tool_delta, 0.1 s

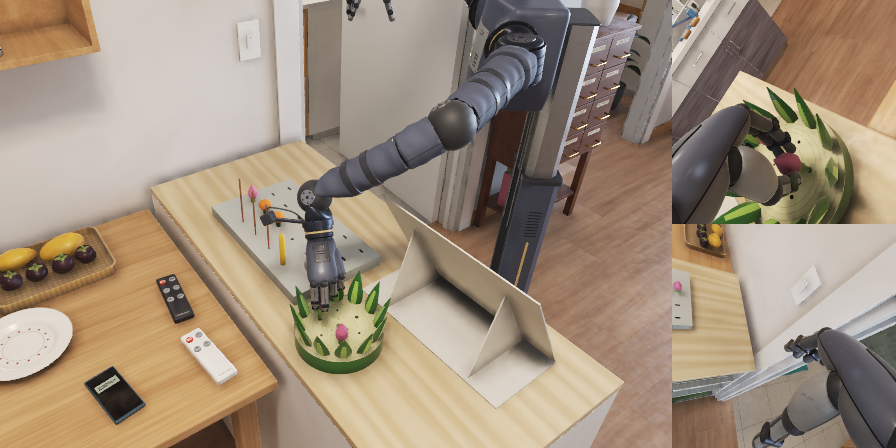R 109 504 1663, 0 100 0, -100 0 6, 96, tips 15 -12 123, 21 106 124, 4 106 125, -13 107 122, -28 104 102. L -24 860 872, 5 100 2, -16 -1 99, 20, tips 15 -27 124, 24 -62 125, 6 -63 126, -10 -41 62, -21 -40 56. Base. Camera 959, 1 60 80, 100 -2 0

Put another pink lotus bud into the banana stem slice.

R500500500 L499499504500500500485t500494498i500501500m500504499r500500500l500500500 B500500500
